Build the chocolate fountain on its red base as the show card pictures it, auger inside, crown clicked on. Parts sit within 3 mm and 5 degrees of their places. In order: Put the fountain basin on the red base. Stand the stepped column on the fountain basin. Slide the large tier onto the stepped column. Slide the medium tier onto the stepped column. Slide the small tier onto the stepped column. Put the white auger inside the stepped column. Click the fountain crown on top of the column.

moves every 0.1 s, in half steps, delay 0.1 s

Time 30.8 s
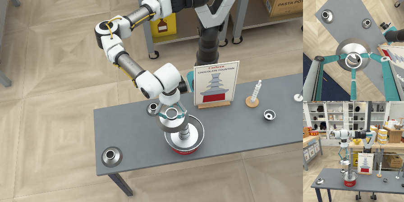C561 R487788391500600500587500549049t500470699i527516699m473516699e426728456

R567546514
R538562510
R517566507
R504554505m522489493
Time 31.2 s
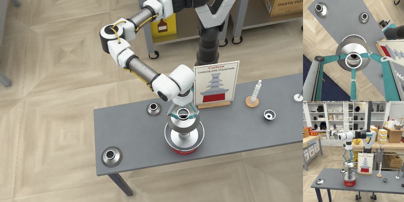C561 R498798392500600500587500549049t500470699i527516699m473516699e431729451

R502536504
R502518504i478487493
R502508504
hold
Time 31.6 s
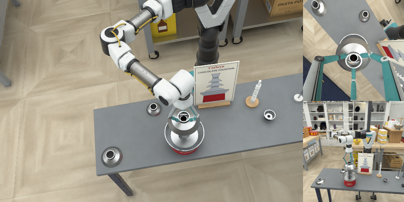C561 R498803393500600500587500549049t500470699i527516699m473516699e431731451

hold
hold
R501502502
R501508502
R501522502
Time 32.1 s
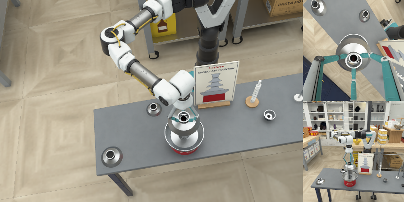C561 R498803393500600500587500549049t500470699i527516699m473516699e431732451

R502538504
R502564504e497518499
R502584504
R502588504
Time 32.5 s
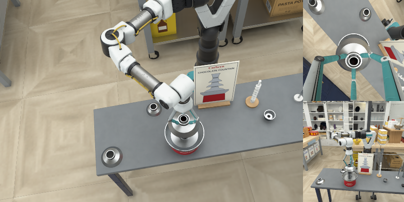C561 R498813392500600500587500549049t500470699i527516699m473516699e431734451

R502582504
R502566504500502500500
R502554504
R501552502
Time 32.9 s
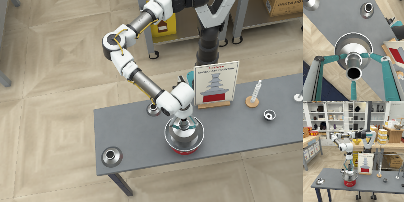C561 R498826393500600500588500548049t500470699i527516699m473516699e431739450

R501556502
R502554504
R502544504
R502526504i477488494
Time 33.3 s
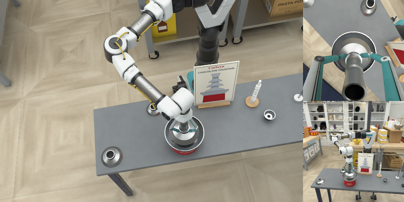C561 R498835393500600500588500548049t500470699i527516699m473516699e432742449

R502512504
hold
hold
Rt500511498i483490496m516492496
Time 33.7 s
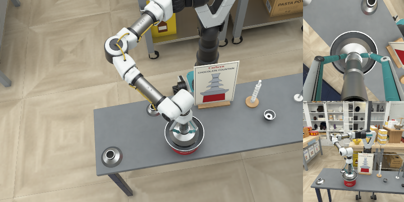C561 R498837393500600500588500548051t500469699i528517700m472517699e432743449

R501498502t500504499i494497499m506497499
R501496502t500499500i501500500m499500500
R501492502t500499500i501501500m499501500
R501478502t500498500i501501500m499501500
R502458504t500498500i501501500m498501500
R502428504t500494500i505503500m495502500
R502402504t500492500i506503500m494503500e492464511
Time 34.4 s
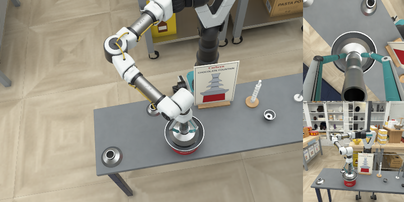C561 R498833393500600500588500548056t500467699i530518700m470518699e431742449

R501380502e495456509
R504366503e499452507
R503368501t500499501
R496382502
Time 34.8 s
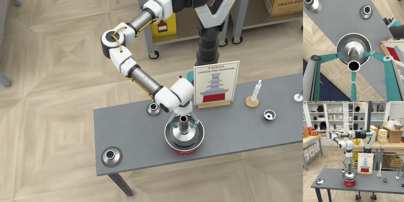C561 R498811392500600500588500548069t500459699i535520700m465521699e430734451

R478406500
R453432494
R421458487
R392482483
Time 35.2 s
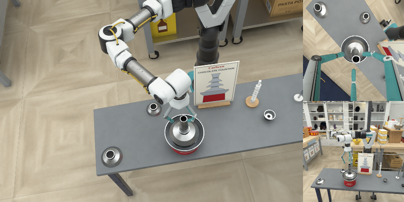C561 R491798391500600500588500548069t500459700i535520700m465521699e428731454

R376508478
R370530478
R374550478e461524543
R377562479
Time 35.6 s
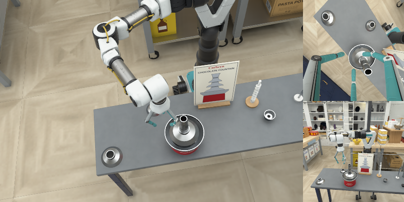C561 R472801388501600500588499548069t500459700i535520700m465521699e422733460

R381570479
R386576480
R388580480
R391584481
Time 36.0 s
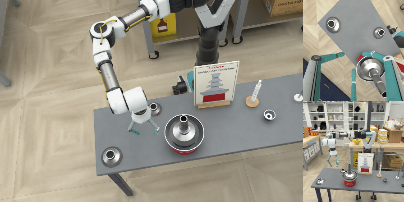C561 R450815383501600501588499548069t500459700i535520700m465521699e416739466

R391584481
R391584481
R391584481
R391584481
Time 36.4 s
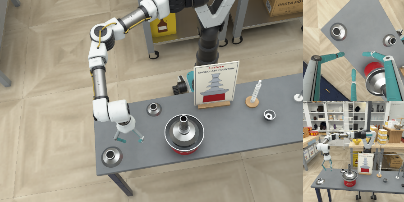C561 R431830380501600501588499548069t500459700i535520700m465521699e416744467

R391584481
R391584481e524530466
R394586482e532540460
R396584483
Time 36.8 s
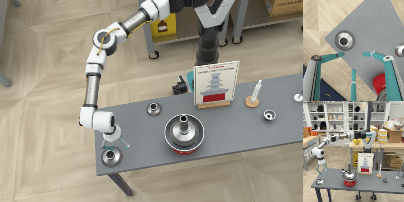C561 R412845376501600501588499548069t500459700i535520700m465521699e419749463

R414582488
R434578492
R461564497
R482548500
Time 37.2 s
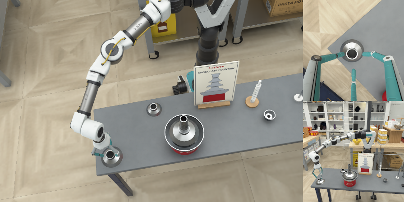C561 R400858374501600501588499548069t500459700i535520700m465521699e424756457

R496526502
R502512504
hold
R505498506
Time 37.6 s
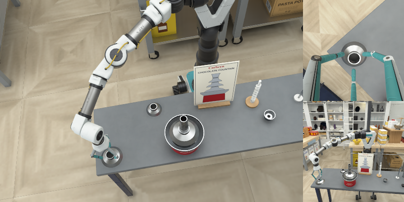C561 R398863373500600500588500548069t500459700i535520700m465521699e427762455

hold
hold
hold
R505504506501498502500t500505500i496497500m504497501
R508512507
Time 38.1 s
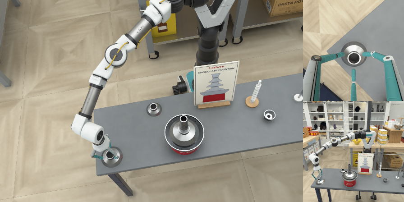C561 R398863373500600500588500548068t500459700i535520700m465521699e427762455

R509518509t500506500i495497500m504497500
R508520507t500506500i495498500m505497500
R505516506t500506500i495498500m505497500
R505510506t500506500i495497500m505497500
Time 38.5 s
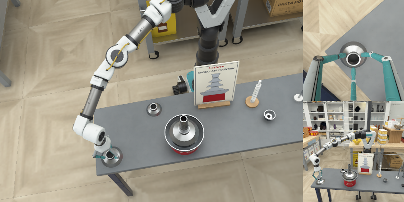C561 R399866374500600501587500549056t500466700i530517700m470517700e428763454

R503504507t500506500i495497500m505497500
Rt500500499i495497500m505497500
Rt500502499i498499499m502499499
Rt500509498i491494497m509495497
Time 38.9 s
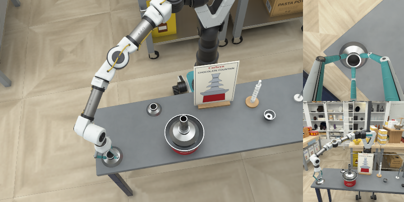C561 R399868374500600500587500549046t500470700i526515700m475514700e429765454

Rt500516497i483490495m516491495
Rt500519495i478487493m522488493
Rm521487493
Ri479486493
R506494508
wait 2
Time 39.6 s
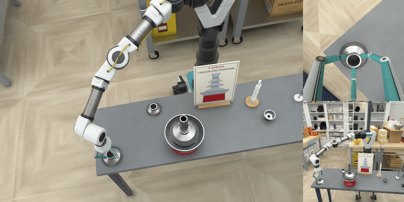C561 R399869374500600501587500549043t500473699i525515699m476514699e429765454

hold
hold
R505480506
R510464506
R525440510
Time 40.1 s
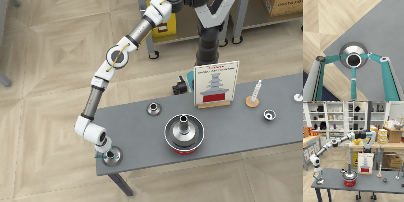C561 R399868374500600501587500549043t500473699i525515699m476514699e428764455

R545422514
R566408517
R583400520
R592398520i479485493
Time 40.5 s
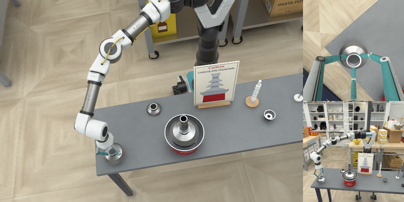C561 R405857375499600500587501549043t500473699i525515699m476514699e421755460

R595398521
R595400523
R597400522
R597400522
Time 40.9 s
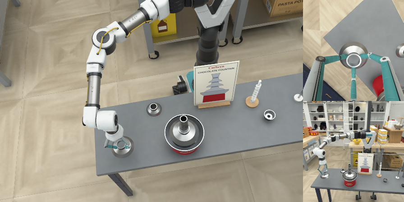C561 R422839378499600500587501549043t500473699i525515699m477514699e416746467

R597402522
R597402522e503470501
R597402522
R597402522
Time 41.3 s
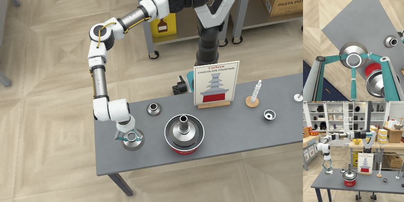C561 R439823382499600500587501549043t500473699i525515699m477514699e415741468

R597402522
R600404523
R603406524
R607412524
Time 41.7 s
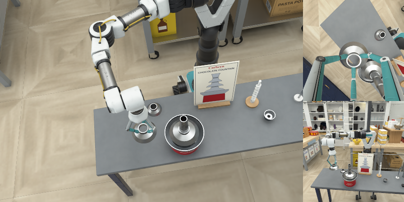C561 R453809384499600500587501549043t500473699i525515699m477514699e417737466

R609416523e528466471
R614426525i479484493m521488493
R619436525
R624456527
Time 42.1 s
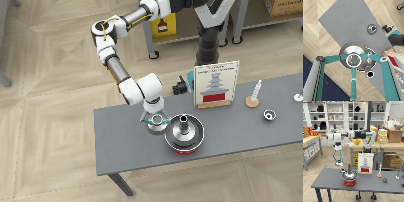C561 R473793388499600500587501549043t500473699i525515699m477514699e423730459

R623478525
R609502523
R587522520499500498500
R556542515e515508484
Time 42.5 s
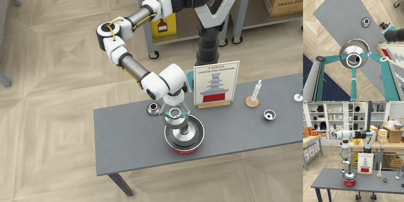C561 R491790391499600500587501549043t500473699i525515699m477515699e429728453

R529556510
R512556506
R504546505i478485493m520486493
R502526504
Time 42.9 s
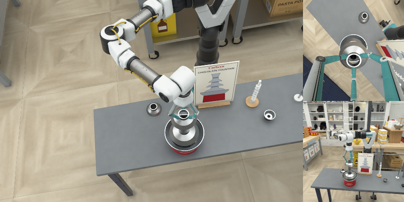C561 R498800393499600500587501549043t500473699i525515699m477515699e431730451

R502512504
hold
hold
hold
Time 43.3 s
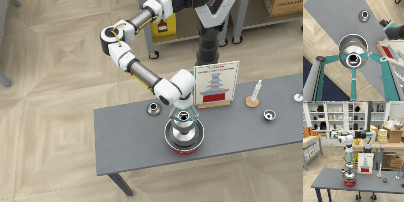C561 R498803393500600500587500549043t500473699i525515699m477514699e431731451

hold
hold
hold
R501498502
R500498500
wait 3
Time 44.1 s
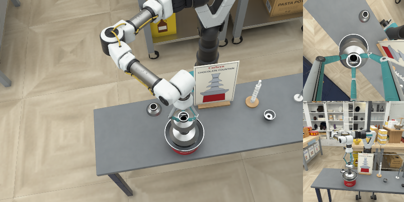C561 R498803393500600500587500549043t500473699i525515699m477514699e431731451

R501500502
R501504502
R500518500
R501532502
R499546503
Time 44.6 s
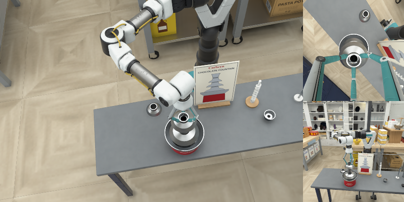C561 R498805392500600500587500549043t500473699i525515699m477514699e431732451

R500554504
R502552504
R502546504
R502548504
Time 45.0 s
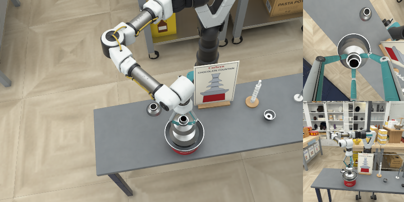C561 R498814392500600500587500549043t500473699i525515699m477514699e431735450

R502552504
R502548504e501516497
R501538502e498508501
R501524502
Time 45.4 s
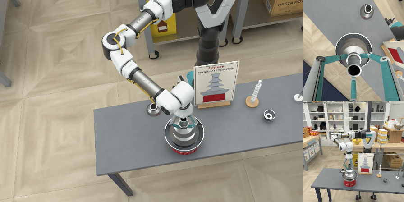C561 R498822392500600500587500549043t500473699i525515699m477514699e431738450

R502512504
Rt500516496i478485492m520486493
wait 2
R501498502t500508498i489493497m510493497
R501496502t500501500i500500501m501500500
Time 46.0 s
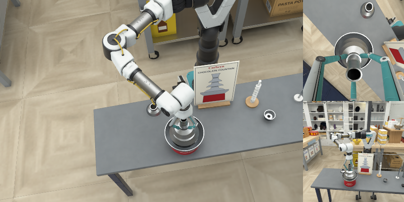C561 R498825392500600500587500549044t500472699i525515699m476514699e431738450

R501494502t500499500i501500500m499501500
R501490502t500499500i501500500m499501500
R502478504t500498500i501500500m499500500
R502460504t500498500i502501500m498501500
R502432504t500493500i507504500m493503500
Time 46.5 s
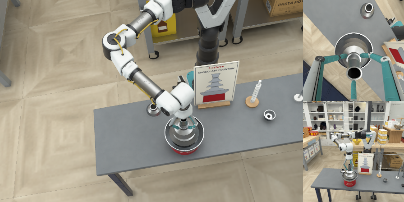C561 R498822392500600500587500549049t500469699i527516700m474516699e431737450

R502408504t500493500i505503500
R504394503
R500396504m498501500
R489414519
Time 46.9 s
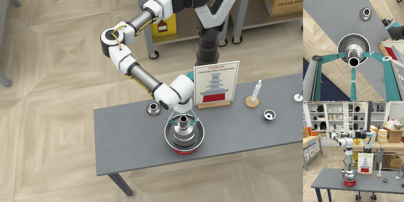C561 R498806392500600500587500549062t500463699i532519700m468518699e430733451

R474440537
R454470560
R438498579e434516570
R430530589e424526586
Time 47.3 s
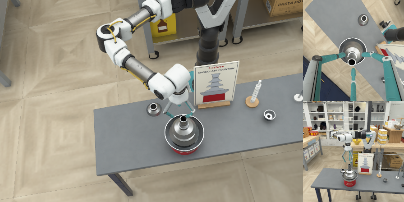C561 R492799399500600500587500549062t500463699i532519700m467519699e426732455

R429556592
R432574590
R434586585
R439592581
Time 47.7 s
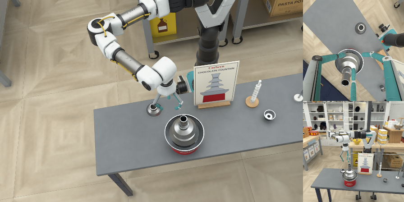C561 R479811415500600500587500549062t500463699i532519700m467519699e412739474

R442596577
R445602575
R446606573
R448608567
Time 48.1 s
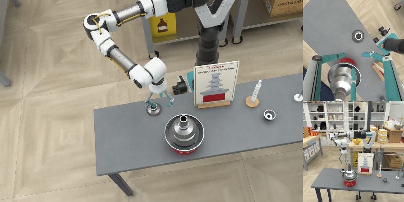C561 R470826426500600500587500549062t500463699i532519700m467519699e406744485

R451610564
R456614561
R461614557
R467604547
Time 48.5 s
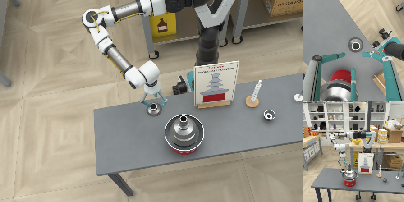C561 R461848438500600500587500549062t500463699i532519700m467519699e402749498

R474592537
R483570524
R493552512
R499530507
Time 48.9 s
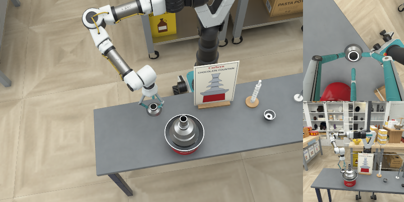C561 R457862442500600500587500549062t500463699i532519700m467519699e402750499

R502514504
hold
hold
hold
R503504501t500505500i495497500m504498500
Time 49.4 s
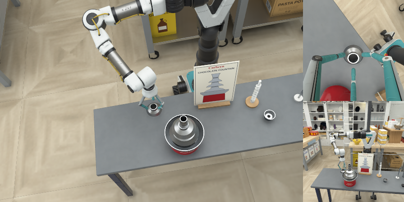C561 R457864442500600500587500549062t500463699i532519700m467519699e402750499

R503510501
R501516502t500505500m504498500
R501518502t500505500i495497499m504498500
R502518504t500505500i495497499m504498500
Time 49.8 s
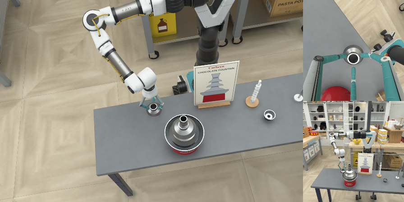C561 R457866442500600500587500549053t500468699i528516700m471517699e402750497

R502516504t500505500m504498500
R504512503t500505500i496498500m504497500
R503508501t500505500i497498500m504497500
Rt500499500i501500500m504497500
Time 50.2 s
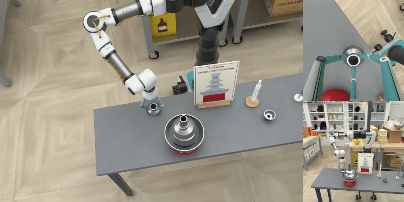C561 R457869442500600500587500549041t500474700i523514699m476514699e403750495

Rt500505498i493496498m507496498
Rt500512496i485491495m514492495
Rt500516496i480489494m518490494
R502498504t500516495i479488493m520489493
Rt500516496i479488493
R501490502t500515496
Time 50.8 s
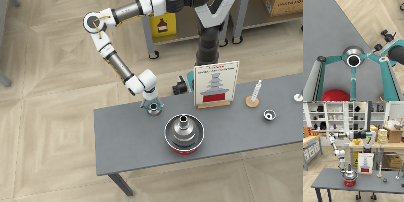C561 R457870442500600500587500549037t500476698i522513699m478513699e403750495

R503474501
R510450493
R520422482
R530400470
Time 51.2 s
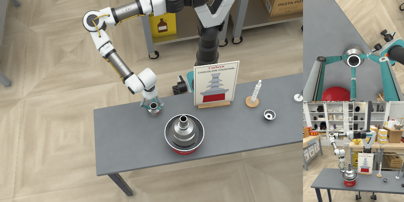C561 R457865442500600500587500549037t500476698i522513699m478513699e402750497

R538384459
R544378452
R547374446
R549376445
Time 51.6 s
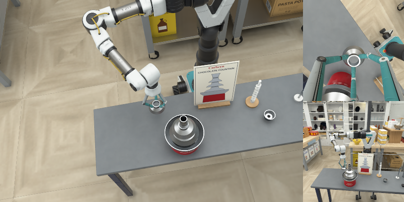C561 R464843433500600500587500549037t500476698i522513699m478513699e403748493

R550376443i479488493m521490493
R551376444
R552376442
R552378442
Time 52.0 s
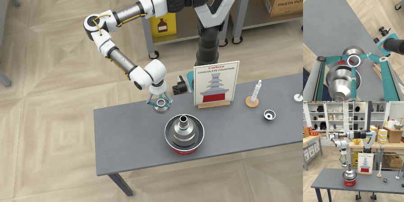C561 R471825424500600500587500549037t500477698i522513699m478513699e406746485

R553380439
R555382438e543436433
R559384434e550426429
R561392428i478489493e558426427
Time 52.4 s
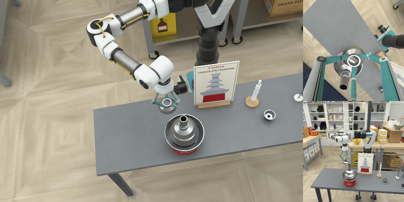C561 R481804412500600500587500549037t500476698i522513699m478513699e414737470

R566406424e563440428
R567440423
R568474425
R558510436
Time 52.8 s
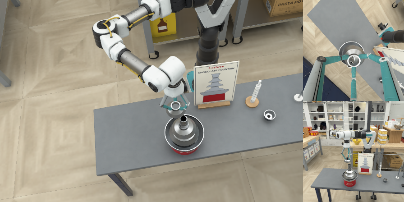C561 R492792399500600501587500549037t500477698i522513699m478513699e426728456

R542538458
R523552478
R510548493
R503536501
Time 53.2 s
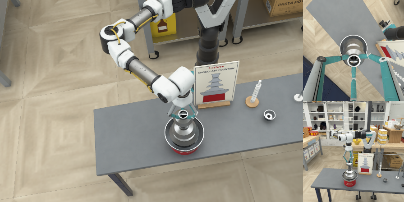C561 R497800393499600501587500549037t500477698i522513699m478513699e431730451

R503520501
R502510504
hold
R502498504
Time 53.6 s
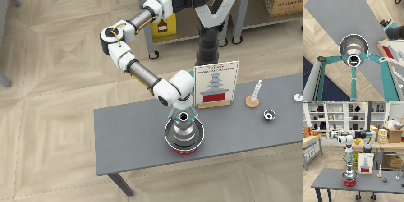C561 R497803392500600500587500549037t500477698i522513699m478513699e431731451

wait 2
R502498504
R502500504499500498500
R500506504
R499512503
R501520502t500513497i477489493
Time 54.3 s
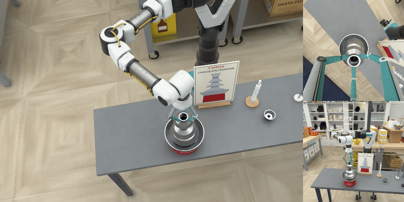C561 R497803392500600500587500549037t500477698i522513699m478513699e430732451

R502526504
R502534504
R502538504
R502536504
